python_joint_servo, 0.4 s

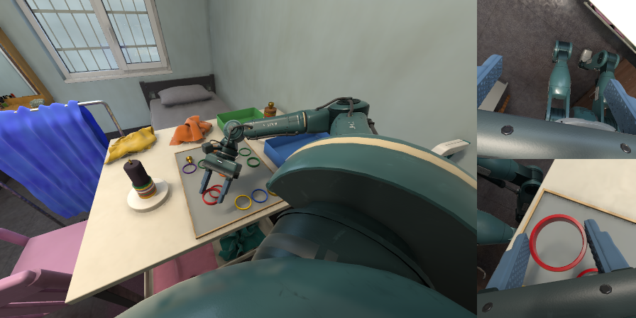R joints 66 80 -82 113 -55 65 -82, 344 -242 83, -13 69 -71, 98 18 0, 59. L joints -18 136 45 112 136 -89 47, 351 225 343, 0 0 -100, 0 -100 0, 110. Torso joints 354. Base. Head -50 41. Camera 84 -65 490, 49 -58 -65, -76 -65 0
right.servo_j([1.145, 1.399, -1.426, 1.975, -0.956, 1.127, -1.432])
right.gripper.move(0.059)
left.servo_j([-0.321, 2.367, 0.790, 1.956, 2.378, -1.547, 0.824])
left.gripper.move(0.110)
torso.move(0.354)
base.move(0.000, 0.000, 0.000)
head.move(-0.868, 0.711)

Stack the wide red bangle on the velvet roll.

right.servo_j([1.340, 1.317, -1.457, 1.995, -1.042, 0.966, -0.977])
right.gripper.move(0.050)
left.servo_j([-0.320, 2.368, 0.791, 1.954, 2.380, -1.549, 0.823])
torso.move(0.353)
head.move(-0.866, 0.711)
